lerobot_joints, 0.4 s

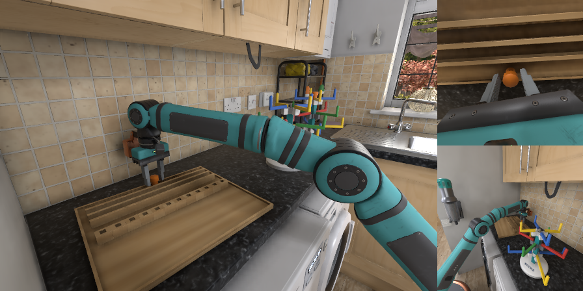R joints -40 39 46 0 95 17, 797 609 36, 0 0 -100, -39 92 0, 43. Base. Camera 132 698 363, 85 -43 -31, -46 -89 -2
{"j1.pos": -39.6, "j2.pos": 38.9, "j3.pos": 45.6, "j4.pos": -0.1, "j5.pos": 95.0, "j6.pos": 16.9, "grip.pos": 39, "forward.pos": 0.0, "left.pos": 0.0, "turn_left.pos": 0.0}

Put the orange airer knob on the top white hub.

{"j1.pos": -39.6, "j2.pos": 39.4, "j3.pos": 43.8, "j4.pos": -0.1, "j5.pos": 96.4, "j6.pos": 16.8, "grip.pos": 0, "forward.pos": 0.0, "left.pos": 0.1, "turn_left.pos": 0.0}
